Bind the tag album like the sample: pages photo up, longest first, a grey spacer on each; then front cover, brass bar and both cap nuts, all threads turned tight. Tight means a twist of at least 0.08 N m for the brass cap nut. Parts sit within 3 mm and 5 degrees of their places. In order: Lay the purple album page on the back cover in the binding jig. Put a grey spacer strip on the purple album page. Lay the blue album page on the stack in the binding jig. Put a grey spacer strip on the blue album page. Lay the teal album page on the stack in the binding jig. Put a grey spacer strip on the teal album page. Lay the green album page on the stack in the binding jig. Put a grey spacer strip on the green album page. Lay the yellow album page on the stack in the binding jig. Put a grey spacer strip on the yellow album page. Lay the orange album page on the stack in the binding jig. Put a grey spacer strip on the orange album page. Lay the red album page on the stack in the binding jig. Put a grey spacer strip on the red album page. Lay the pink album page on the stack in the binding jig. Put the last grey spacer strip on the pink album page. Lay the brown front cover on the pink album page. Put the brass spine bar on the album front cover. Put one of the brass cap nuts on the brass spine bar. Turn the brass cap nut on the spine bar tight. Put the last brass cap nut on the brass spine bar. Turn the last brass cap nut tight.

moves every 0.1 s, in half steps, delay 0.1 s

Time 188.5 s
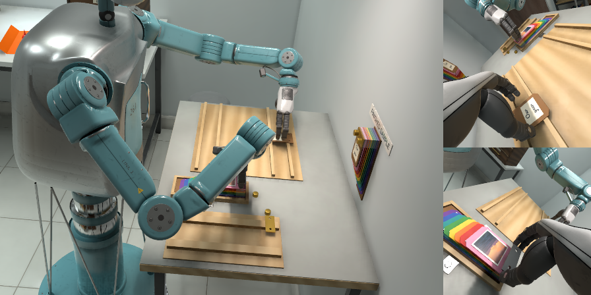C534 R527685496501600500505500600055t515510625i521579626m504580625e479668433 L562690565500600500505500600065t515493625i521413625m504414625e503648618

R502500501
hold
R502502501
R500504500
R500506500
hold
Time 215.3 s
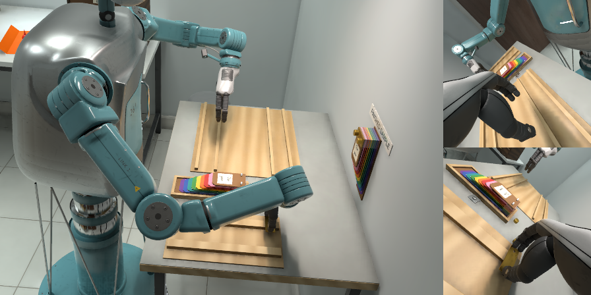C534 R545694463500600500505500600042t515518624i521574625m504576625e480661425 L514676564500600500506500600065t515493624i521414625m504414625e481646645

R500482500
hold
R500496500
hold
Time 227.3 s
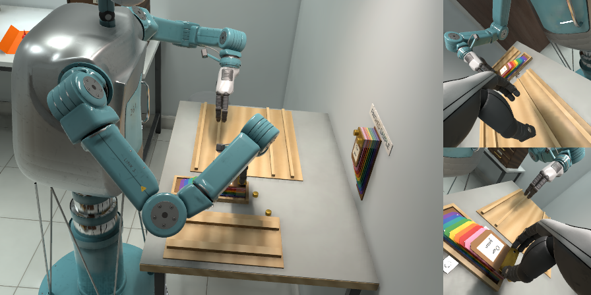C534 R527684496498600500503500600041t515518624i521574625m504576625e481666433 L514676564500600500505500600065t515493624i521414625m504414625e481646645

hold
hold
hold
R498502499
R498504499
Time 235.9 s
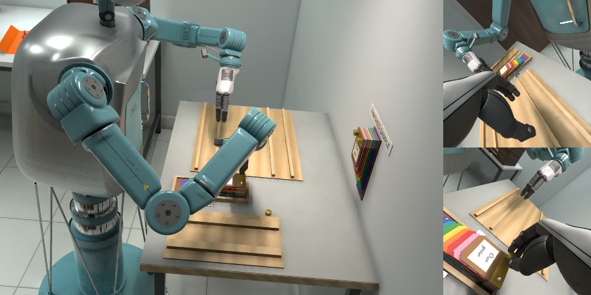C534 R528683500500600500506500600007t515535624i524557626m506558625e482667435 L514676564500600500505500600065t515493624i521414625m504414625e481646645

hold
R501502498
R501506498
R500506500
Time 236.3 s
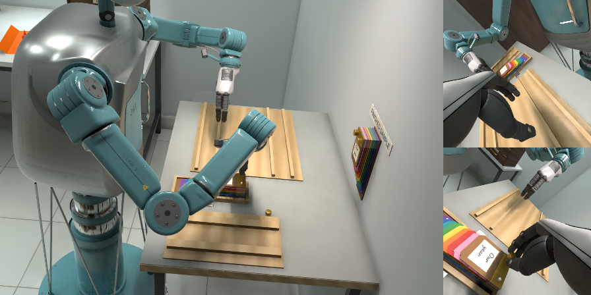C534 R528683500500600500505500600007t515535624i524557626m506558625e482667435 L514676564500600500505500600065t515493624i521414625m504414625e481646645

R500506500
R503504499
hold
R501502498
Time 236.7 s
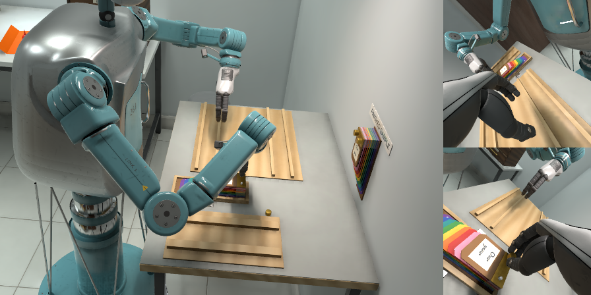C534 R528684500500600501505499600007t515535624i524557626m506558625e482667435 L514676564500600500505500600065t515493624i521414625m504414625e481646645

R499502497
hold
R497502498
R496502502
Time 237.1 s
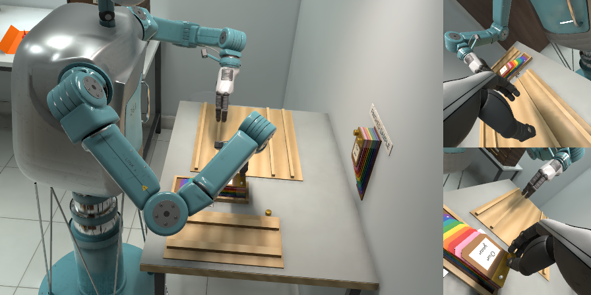C534 R528684500500600500505500600007t515535624i524557625m506557625e481667435 L514676564500600500505500600065t515493624i521414625m504414625e481646645

hold
R500500504
R500500504
R502500504
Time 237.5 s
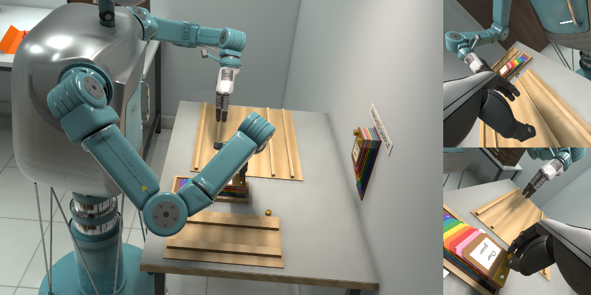C534 R528684500500600500506500600007t515535624i524557625m506557625e481667435 L514676564500600500506500600065t515493624i521414625m504414625e481646645

hold
R503500499
hold
R501504498
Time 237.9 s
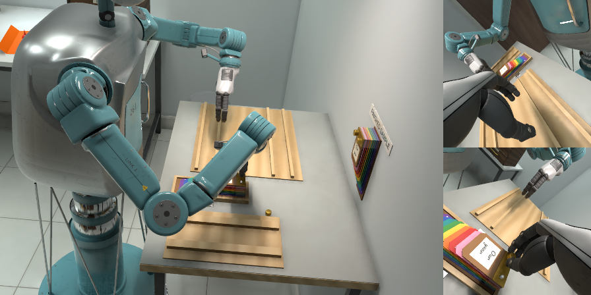C534 R528684500500600500505500600007t515535624i524557625m506557625e481667435 L514676564500600500505500600065t515493624i521414625m504414625e481646645

hold
R500504500
hold
hold
R499502502498514499500t502512497i498493498m500495498
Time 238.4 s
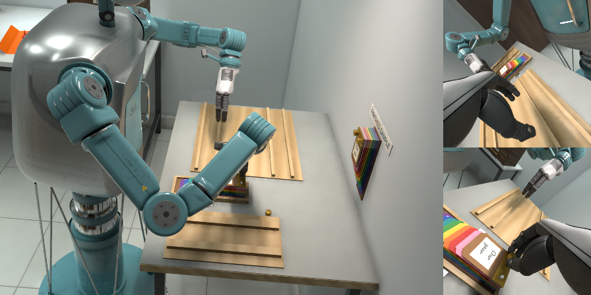C534 R528685500500600501505499600007t515535624i524557625m506557625e481667435 L514676564500600500505500600065t515493624i521414625m504414625e481646645

R501500503497532501500t502514496i498492497m500494497
R502500501499564502500t502515495e471524497
R502502501500592500500t503516495
R500502500501606498500
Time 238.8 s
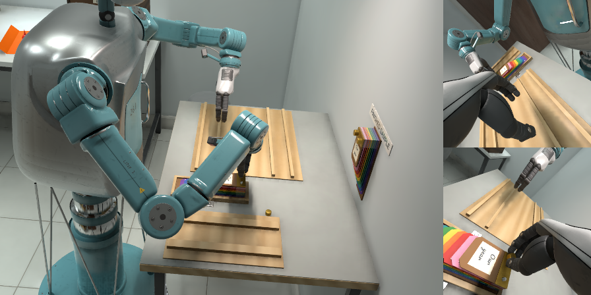C534 R528684500500600499530501595007t515534624i524556625m506556624e478670434 L514676564500600500505500600065t515493624i521414625m504414625e481646645

R502502501501608498500
R502500501500608500500e489536554
R502500501500604500500
R502500501501578498500
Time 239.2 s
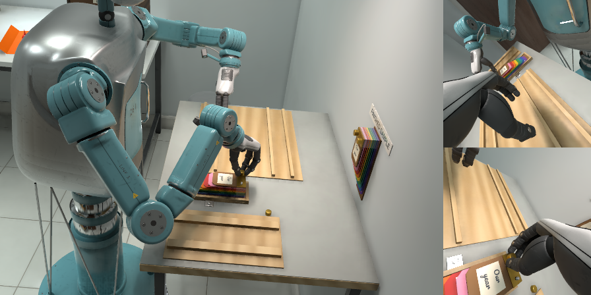C534 R528685500500600500589500546007t515534624i524556625m506556624e473677440 L514676564500600500505500600065t515493624i521414625m504414625e481646645

R502500501498548499500
R502500501498534499500
R502500501500532500500
R501500503500530500500e514494515
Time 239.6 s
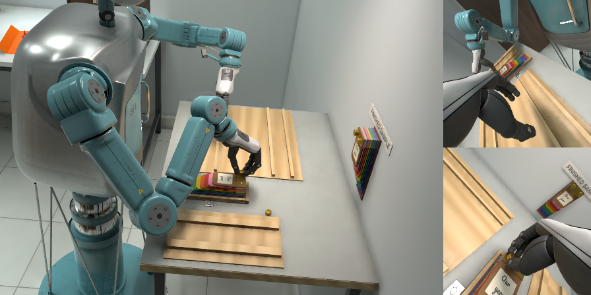C534 R528684500500600500600500504007t515534624i524556625m506556624e474680449 L514676564500600500506500600065t515493624i521414625m504414625e481646645

R501498505500528500500e542462480
R501498505500530500500e583404433
R502502501499540502500e608354426
R501504494499552502500e601338457
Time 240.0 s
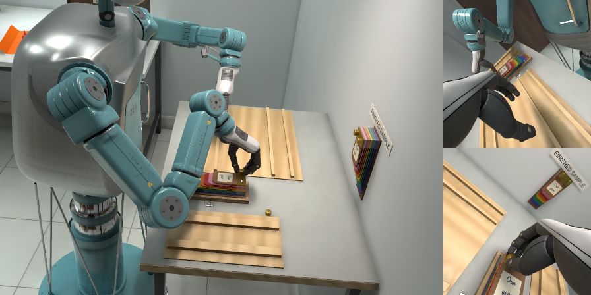C534 R528684501501600501598499482007t515534624i524556625m507557624e483671445 L514676564500600500505500600065t515493624i521414625m504414625e481646645

R500502493499556502500e581352496
R501502494501560503500e562374525
R502502497501580503500e554380555
R501500498499584502500t502512496i498495498m499495498e542390566
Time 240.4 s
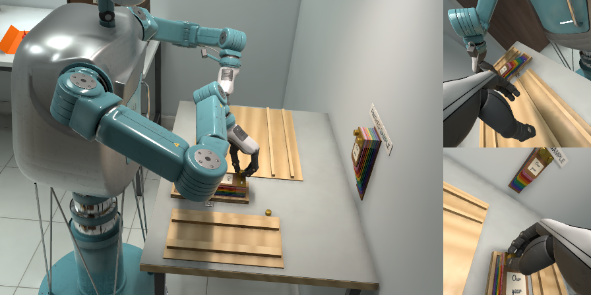C534 R528685500501600500584500445007t515534624i524556625m507557624e501640442 L514676564500600500505500600065t515493624i521414625m504414625e481646645

R501498498498518499500t501504499i499498499m500498499e517414526
R503500499500440500500t500499500i500501500m500501500
R502500497499400502500t500499500m501501500e480456428
R501500498499390502500t500499500i500502500m500502500
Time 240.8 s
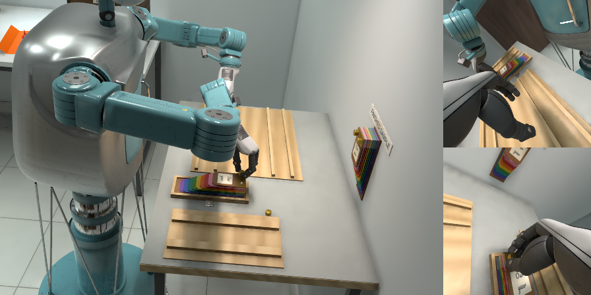C534 R528685500501600500576500435009t515533625i524557625m506557625e505622446 L514676564500600500506500600065t515493624i521414625m504414625e481646645

R502500501499388502500t500499500i500502500m500503500e458470409
R500500500500388500500t500496499i500506500m500506500
R498498499500390500500i500506500e448474419
R498498499502392501500
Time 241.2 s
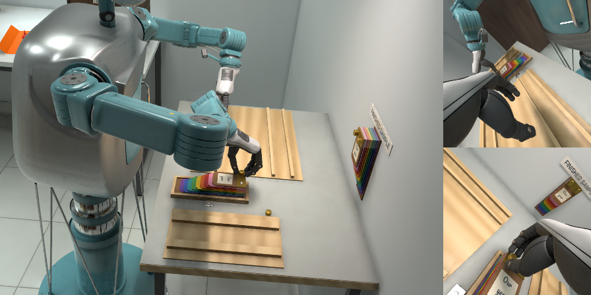C534 R528685500500600499599500511015t516530625i524560625m506561625e497616427 L514676564500600500505500600065t515493624i521414625m504414625e481646645

R500498500502406501500t500499500
R503500499502422501500t500501501m500501501e482464483
R503498499500430500500
R502498501500436500500t500501500i500501500
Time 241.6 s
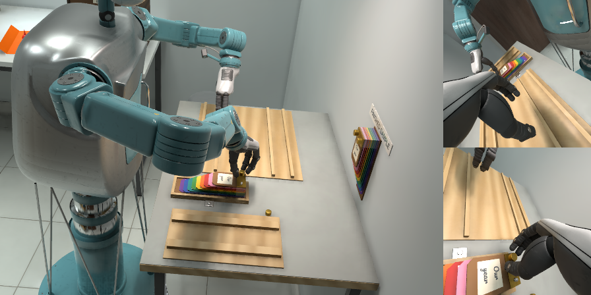C534 R528685500500600499569501573021t515528624i524564625m507564625e490610419 L514676564500600500505500600065t515493624i521414625m504414625e481646645

R503498499501442498500
R503500499501446498500e501532494
R500500500500444500500
R498500499499432502500
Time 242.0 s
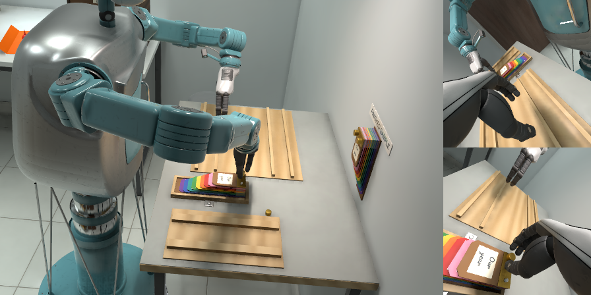C534 R528685500501600499531500595021t515529624i524565625m507565626e491608420 L514676564500600500506500600065t515493624i521414625m504414625e481646645

R499500502499418502500
R498500503502406501500
R497500501502396501500e542530564
R498500499500392500500
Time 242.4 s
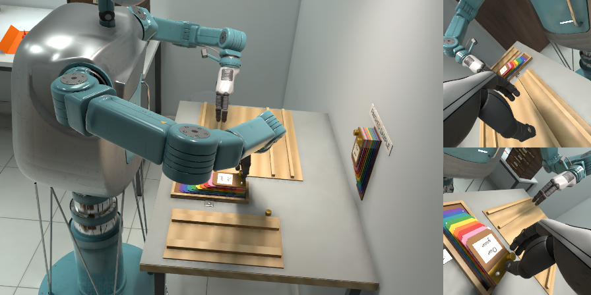C534 R528685500500600499474501597021t515529624i524565625m507565626e495620424 L514676564500600500505500600065t515493624i521414625m504414625e481646645

R499500502498390499500e547508594
R500502500498388499500
R501500498498388499500e531498597
R499500497498390499500
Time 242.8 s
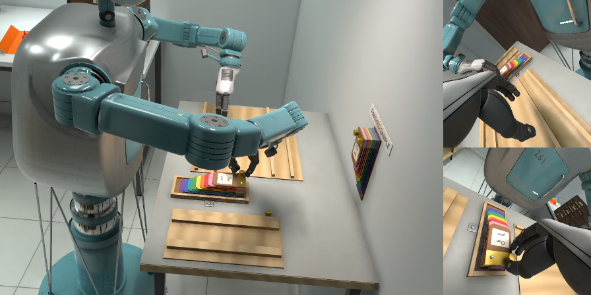C534 R528685500500600500412500548021t515529624i524565625m507565626e504623443 L514676564500600500506500600065t515493624i521414625m504414625e481646645

R499500497497390498500e516490579
R501502498497390498500t500504500i500496500m500494499
R503500499499390497500e506482552
R501500498498410499500t500504500i500496500m500495500
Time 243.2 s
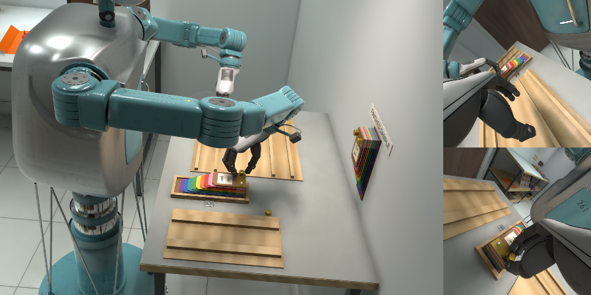C534 R528685500500600500405500469020t515530624i524564625m507564625e508622459 L514676564500600500506500600065t515493624i521414625m504414625e481646645

R501500498498454499500t500504500i500496500m500496500
Rt500499500i500496500m500496500
R501500498500498500500i500496500m500495500
Ri500495500m499500500
